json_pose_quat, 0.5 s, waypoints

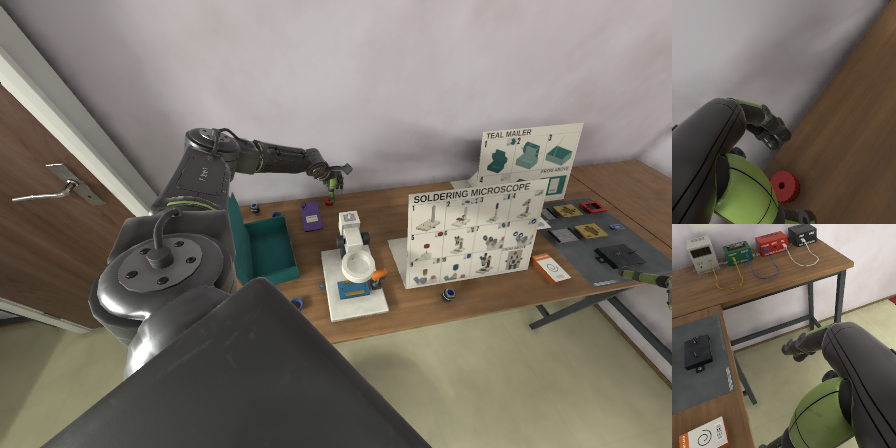R 633 -281 272, 66 17 -73, 25 -97 0, 96, tips 15 -11 123, 23 103 125, 7 105 125, -10 40 66, -21 39 59. L 563 499 84, 3 -13 -99, -91 -42 3, 68, tips 15 -5 125, 24 -88 126, 6 -88 125, -10 -40 65, -21 -39 59. Base. Head 43 50. Camera 81 54 670, 48 44 -76, 68 -74 0
{"right": {"position": [0.633, -0.281, 0.272], "rotation": [0.047, -0.923, -0.118, -0.364], "gripper": 0.096, "thumb": [0.015, -0.011, 0.123], "index": [0.023, 0.103, 0.125], "middle": [0.007, 0.105, 0.125], "ring": [-0.010, 0.040, 0.066], "little": [-0.021, 0.039, 0.059]}, "left": {"position": [0.563, 0.499, 0.084], "rotation": [0.045, 0.841, -0.537, 0.048], "gripper": 0.068, "thumb": [0.015, -0.005, 0.125], "index": [0.024, -0.088, 0.126], "middle": [0.006, -0.088, 0.125], "ring": [-0.010, -0.040, 0.065], "little": [-0.021, -0.039, 0.059]}, "base": [0.000, 0.000, 0.000], "head": [0.743, 0.866]}

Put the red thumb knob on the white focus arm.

{"right": {"thumb": [0.015, -0.011, 0.124], "index": [0.023, 0.105, 0.125], "little": [-0.021, 0.039, 0.058]}, "left": {"position": [0.562, 0.538, 0.065], "rotation": [0.002, 0.829, -0.560, 0.002], "thumb": [0.015, -0.006, 0.125], "index": [0.024, -0.089, 0.125], "middle": [0.007, -0.089, 0.125]}}
